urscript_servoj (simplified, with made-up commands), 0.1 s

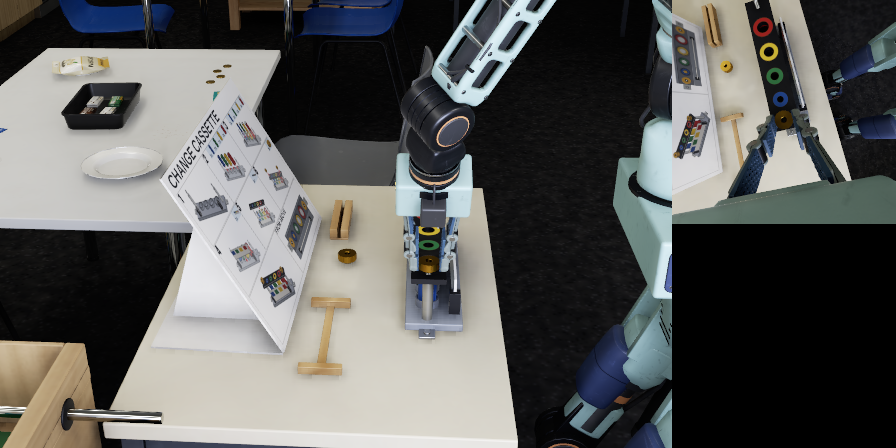R joints -53 30 -33 127 -12 37 -58, 374 32 919, 0 -42 -91, -100 0 0, 28. Torso joints 388. Base. Camera 408 1173 1548, 8 -89 -45, -100 -8 -2
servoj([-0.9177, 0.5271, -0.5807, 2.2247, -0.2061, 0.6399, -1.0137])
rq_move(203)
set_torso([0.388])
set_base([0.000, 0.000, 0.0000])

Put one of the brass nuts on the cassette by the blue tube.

servoj([-0.9201, 0.5271, -0.5826, 2.2319, -0.2067, 0.6254, -1.0087])
rq_move(218)
